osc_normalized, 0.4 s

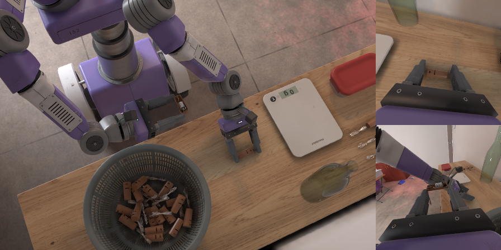R 524 44 191, 0 99 -17, 100 0 2, 49. L 674 203 22, 79 -1 -62, -1 -100 0, 62. Camera 893 -97 1168, -30 15 -94, 41 91 1

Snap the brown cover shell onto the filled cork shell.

[0.000, 0.000, 0.000, 0.000, 0.000, 0.000, 0.16, 0.007, -0.003, -0.008, 0.000, 0.000, 0.000, 0.53]
